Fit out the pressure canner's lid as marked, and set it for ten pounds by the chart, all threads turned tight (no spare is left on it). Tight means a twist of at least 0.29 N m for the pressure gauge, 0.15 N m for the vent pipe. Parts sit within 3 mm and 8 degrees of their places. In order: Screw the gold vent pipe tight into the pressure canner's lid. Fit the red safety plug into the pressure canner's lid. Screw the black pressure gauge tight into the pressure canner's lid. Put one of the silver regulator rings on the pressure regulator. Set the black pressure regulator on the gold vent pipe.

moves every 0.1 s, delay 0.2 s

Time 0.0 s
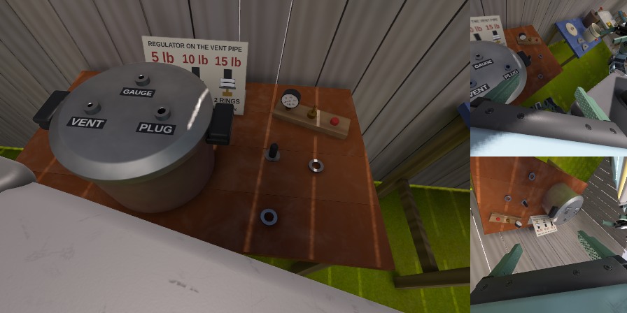C557 R570519276437563545424460449110e632545212 L453515289573565521551469420110e355530275 E518557

hold
B500502503
B500506511
B500512521
B499519531
B498525540
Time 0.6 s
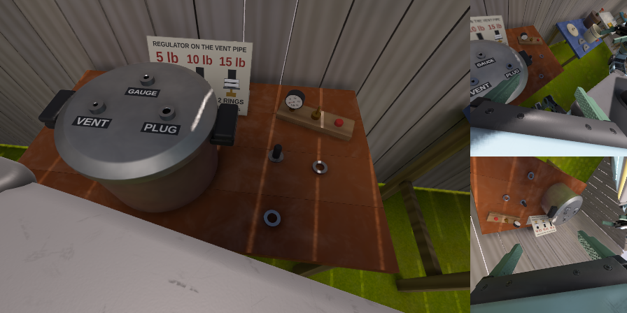C557 R570519276436562546424459449110e632545211 L453515289573565521551469420110e356530276 E518557

B498529547
B498531553
B498533557
B498534558
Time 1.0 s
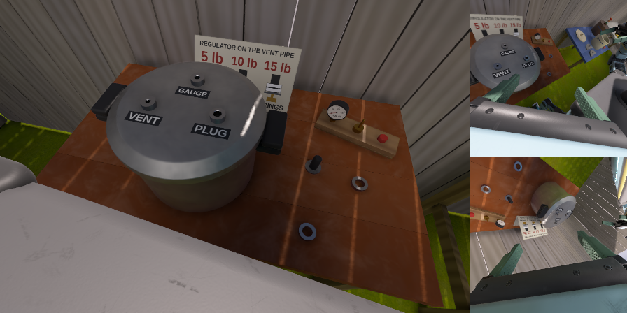C557 R570519276437563545424460449110e634545209 L453515289573565521551469420110e358530277 E518557

B497534558
B497533555
B498530551
B499527545
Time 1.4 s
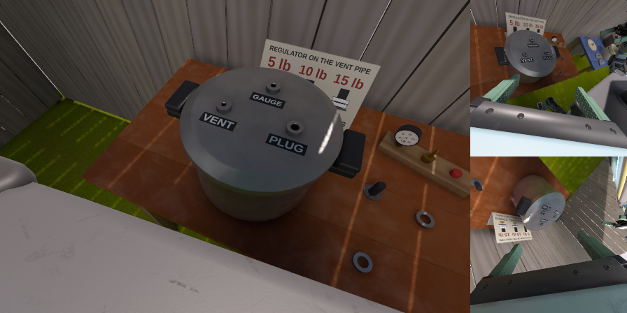C557 R570519276437563545424459449110e634545208 L453515289573565521551468420110e358530277 E518557

B499522537
B499516528
B499510518
B500505508
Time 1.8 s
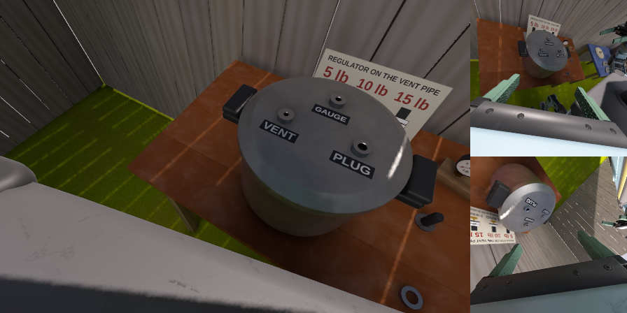C557 R570519276437563545424460450110e634545210 L453515289573565521551468420110e357530276 E518557

hold
hold
hold
hold
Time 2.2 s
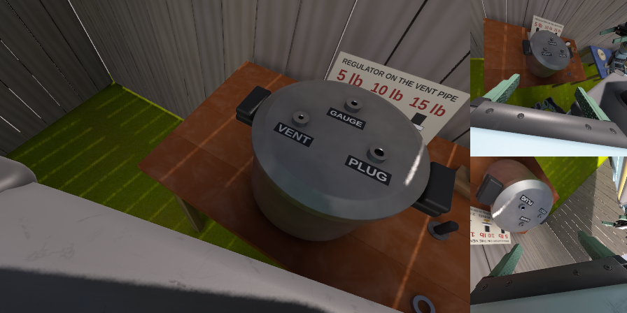C557 R570519276437563545424460449110e632545212 L453515289573565521551468420110e355530275 E518557

hold
hold
hold
E499500
E485500
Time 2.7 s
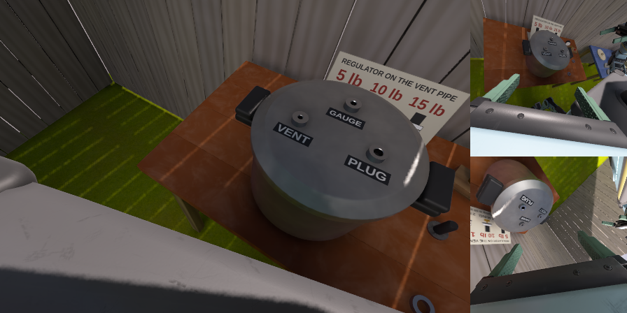C557 R570519276437563545424460449110e632545212 L453515289573565521551469420110e355530275 E518557

E459500
E425500
E394500
E373500
E366500
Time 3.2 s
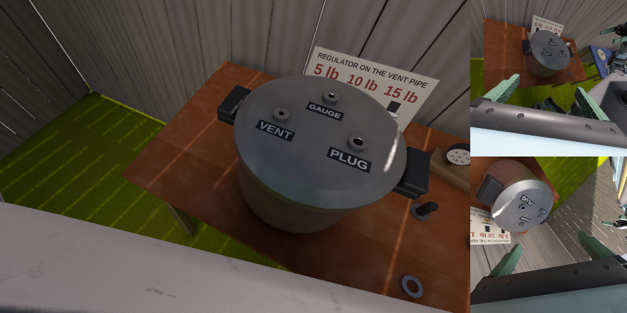C557 R563519286431563536432460439110e634545232 L446515283569565531562469428110e350530254 E510557

E373500
E394500
E427500
hold
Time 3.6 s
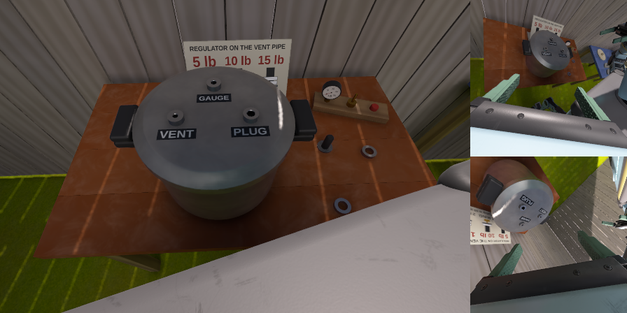C557 R525519314422563494474460412110e614545305 L428515249542565563591469472110e361530175 E478557

hold
hold
hold
hold
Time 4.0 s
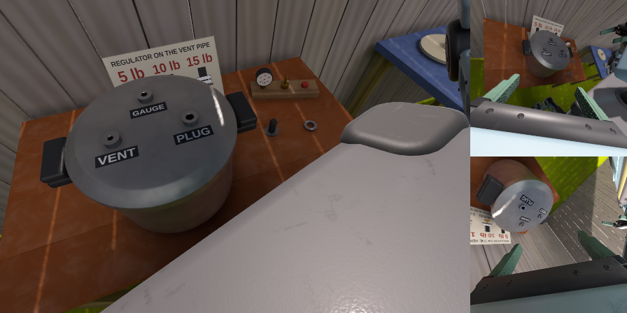C557 R504519319426563475497460409110e593545333 L426515232525565572595469495110e380530144 E464557

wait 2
R503508508501500499460
R506517517502499498460
R509526527503499496460
R512533535504498494462
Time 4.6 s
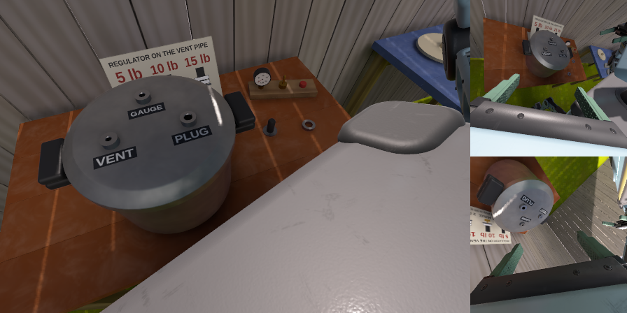C557 R505520321427563475497460408100e593546333 L426515232525565572595469495110e381530143 E464557

R515538541505498492500
R516541544506498490500
R517541546508497489500
R517541546508496488500
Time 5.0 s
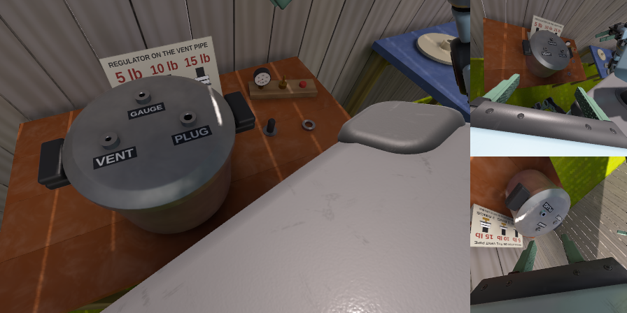C557 R510534335433570476497465406048e598549329 L426515232525565572595469495110e381530143 E464557

R517541546508496487500
R517541546508496487500e496497503
R517541546508496487500e494497504
R518541546508496486500e489500506
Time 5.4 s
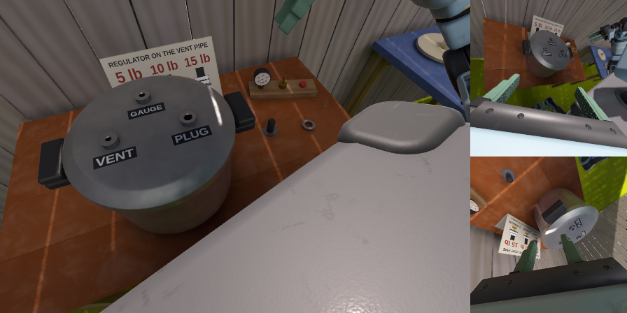C557 R518552355448583481497476403048e597552329 L426515232525565572595469495110e381530143 E464557

R517542546508496486500e488498507
R517542546508496486500e486499507
R516542545508495487500
R515543543507495487500
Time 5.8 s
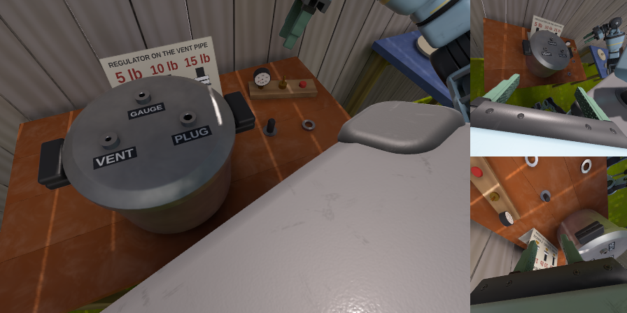C557 R526571374467594487500487401048e594551331 L426515232525565572595469496110e381530143 E464557

R515544542506496488500
R514544540506496489500
R511543534505497491500
R508540527504498493500
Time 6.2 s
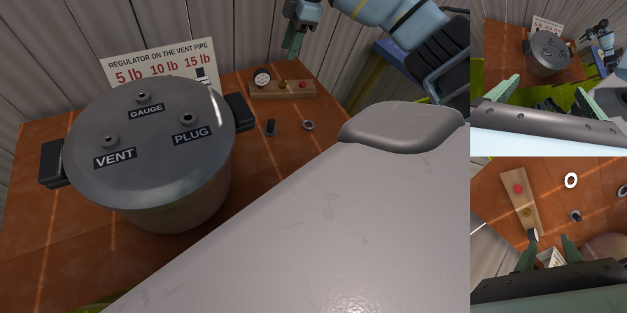C557 R534590393486599494506495400048e585553335 L426515232525565572595469496110e381530143 E464557

R506535519504498494500
R503529512503499496500
R500521506502499498500
R499513502
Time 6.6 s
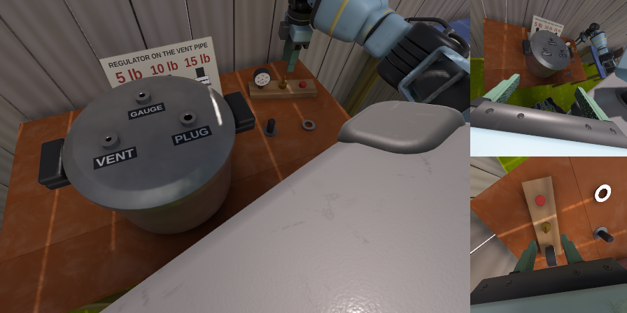C557 R539608404498600498510498401048e576557337 L426515232525565572595469496110e381530143 E464557

R500506500
R500502500
hold
hold
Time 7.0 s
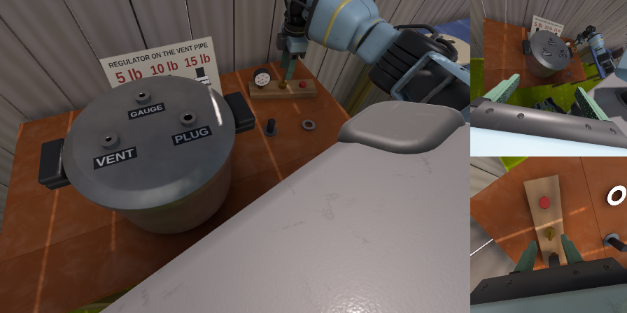C557 R539614406500600500511500401048e574559337 L426515232525565572595469495110e381530143 E464557

R499509499
R499519497
R499525497
R499523500
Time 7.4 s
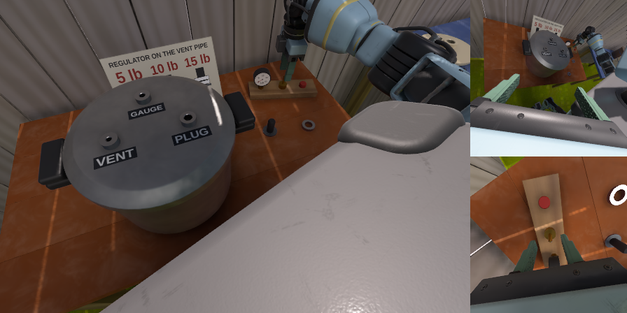C557 R539617406500600500511500401048e574559337 L426515232525565572595469495110e381530143 E464557

R499518500
R500512500500501500460
R500507500500501500460
R500502500500500500460
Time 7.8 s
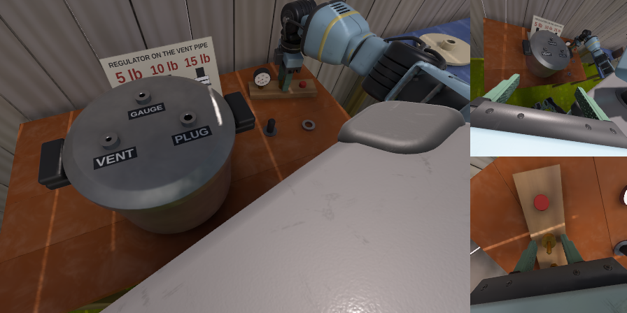C557 R539626405500600500511500401048e572563336 L426515232525565572595469495110e381530143 E464557

R500500500500500500467
hold
hold
R500498500
R500490500500499500500
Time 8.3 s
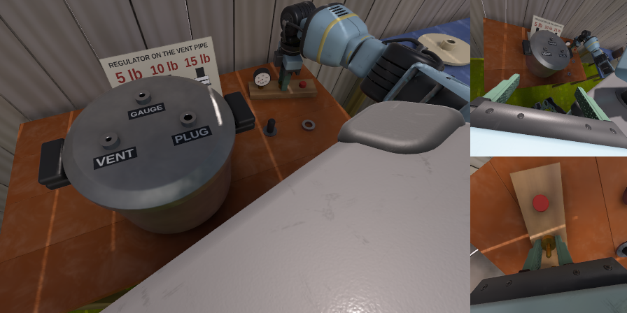C557 R539627405500600500510500401026e572564336 L426515232525565572595469495110e381530143 E464557

R499480499500498500500
R495468495500493500500
R490460490500487500500
R482456482500481500500
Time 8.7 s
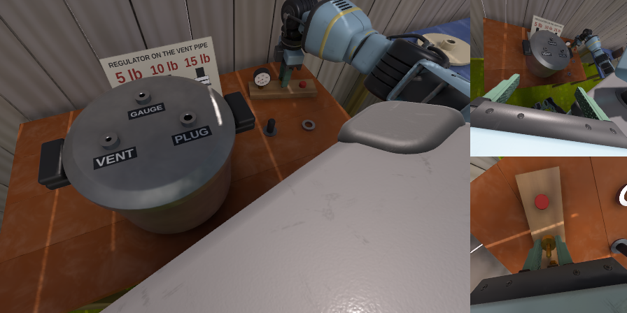C557 R538621405500600500513500401026e573562336 L426515232525565572595469495110e381530143 E464557

R476456474500477500500
R470458469500473500500
R467461467500470500500
R465464465499468500500
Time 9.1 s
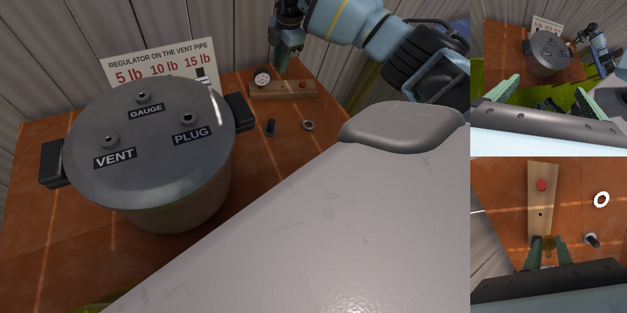C557 R529602396500600501542501409026e578557337 L426515232525565572595469495110e381530143 E464557

R464467464499466500500e491485506
R463469463500464500500e490478507
R462470462500463500500e487474507
R461472461499462500500e484473506
